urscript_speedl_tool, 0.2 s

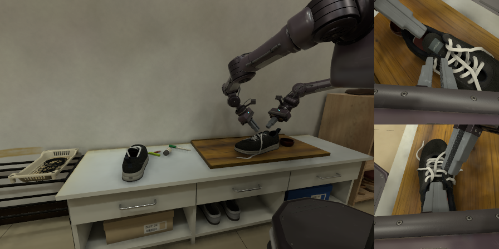R 469 253 977, -70 64 -32, -42 -1 91, 0. L 405 272 981, 67 73 -13, -51 33 -80, 11. Base. Camera 808, 1 25 97, 100 -2 0

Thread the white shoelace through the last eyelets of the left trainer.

speedl(in_tool([0.000, 0.000, 0.000, 0.00, 0.00, 0.00]), a=5) # right
rq_move(254) # right
speedl(in_tool([0.031, 0.006, 0.012, -0.19, -0.53, 0.58]), a=5) # left
rq_move(228) # left
set_base([0.000, 0.000, 0.00])
